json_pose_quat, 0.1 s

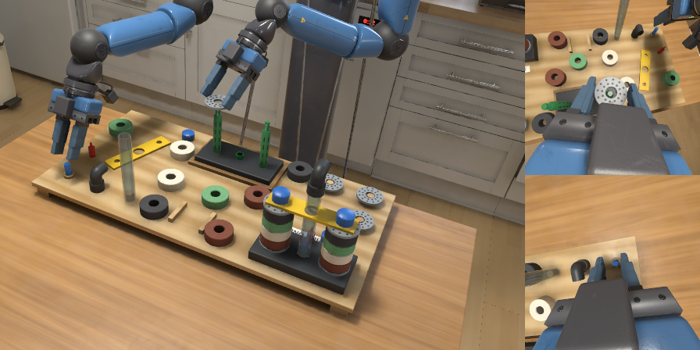R 645 -306 100, 50 -1 -87, -1 -100 0, 30. L 423 -64 199, 66 -24 -72, -34 -94 0, 59. Base. Camera 1306 383 741, -75 -27 -60, -40 91 8
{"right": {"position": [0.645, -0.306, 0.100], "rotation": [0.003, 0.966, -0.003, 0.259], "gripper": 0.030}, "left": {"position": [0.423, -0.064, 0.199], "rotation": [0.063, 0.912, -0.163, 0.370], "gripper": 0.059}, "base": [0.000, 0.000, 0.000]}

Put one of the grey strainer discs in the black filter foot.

{"left": {"position": [0.422, -0.064, 0.189], "gripper": 0.050}}
